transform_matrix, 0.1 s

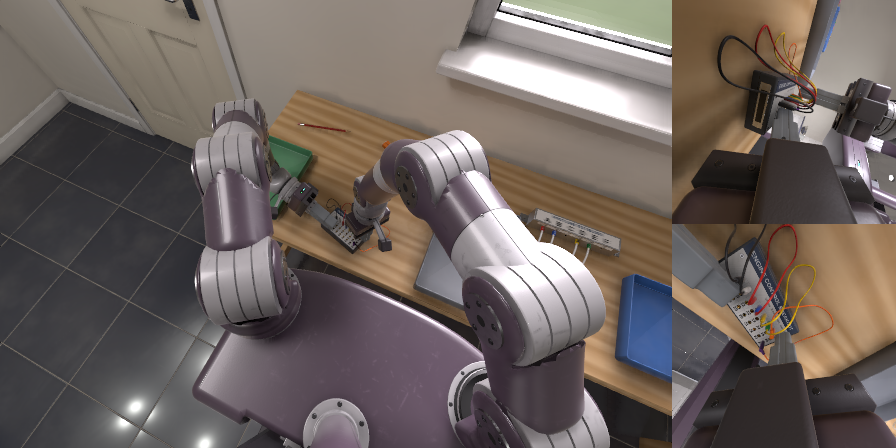R 344 108 53, 0 0 -100, 84 -55 0, 0. L 344 204 43, -16 -93 -32, -1 -32 95, 0. Camera -3 28 844, 39 18 -90, 42 -91 0
right matrix: 0.549 0.836 0.002 0.344 0.836 -0.549 -0.001 0.108 0.000 0.002 -1.000 0.053; gripper: 0.000
left matrix: 0.987 -0.013 -0.160 0.344 -0.155 -0.322 -0.934 0.204 -0.039 0.947 -0.320 0.043; gripper: 0.000

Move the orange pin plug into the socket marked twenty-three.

right matrix: 0.549 0.836 0.002 0.340 0.836 -0.549 -0.001 0.106 0.000 0.002 -1.000 0.053
left matrix: 0.987 -0.007 -0.159 0.344 -0.152 -0.342 -0.928 0.205 -0.048 0.940 -0.338 0.044
